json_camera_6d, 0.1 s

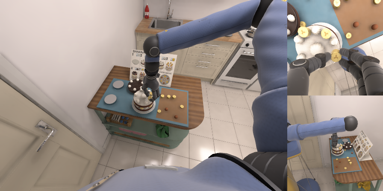R 45 5 783, 1 62 78, 73 53 -43, 19, tips 0 -21 176, 15 20 178, -15 21 178. Base. Head -8 51. Camera 1636, 0 -62 -78
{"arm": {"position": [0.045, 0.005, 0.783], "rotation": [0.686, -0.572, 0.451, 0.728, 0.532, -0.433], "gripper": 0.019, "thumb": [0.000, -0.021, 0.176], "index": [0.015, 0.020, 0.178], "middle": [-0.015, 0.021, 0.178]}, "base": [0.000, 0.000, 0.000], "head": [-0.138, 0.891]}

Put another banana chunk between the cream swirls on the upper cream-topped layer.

{"arm": {"position": [0.044, 0.010, 0.790], "rotation": [0.685, -0.572, 0.451, 0.728, 0.532, -0.432], "gripper": 0.004, "thumb": [0.000, -0.016, 0.174], "index": [0.015, 0.018, 0.177], "middle": [-0.015, 0.014, 0.176]}, "base": [0.000, 0.000, 0.000], "head": [-0.138, 0.891]}
